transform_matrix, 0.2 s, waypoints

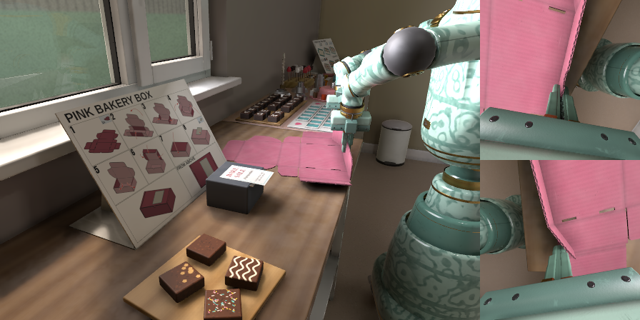R 406 -100 53, -1 17 -99, 100 1 -1, 0. L 399 85 47, -2 -18 -98, -100 -1 2, 3. Base. Camera 532 1109 425, 19 -90 -39, -98 -20 0
right matrix: -0.008 1.000 -0.008 0.406 0.986 0.009 0.169 -0.100 0.169 -0.007 -0.986 0.053; gripper: 0.000
left matrix: 0.014 -1.000 -0.020 0.399 -0.983 -0.010 -0.183 0.085 0.183 0.022 -0.983 0.047; gripper: 0.003
base: 0.000 0.000 0.000

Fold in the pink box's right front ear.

right matrix: -0.006 1.000 -0.004 0.436 0.986 0.007 0.169 -0.081 0.169 -0.003 -0.986 0.053
left matrix: 0.011 -1.000 -0.026 0.399 -0.984 -0.006 -0.177 0.086 0.177 0.028 -0.984 0.045; gripper: 0.000
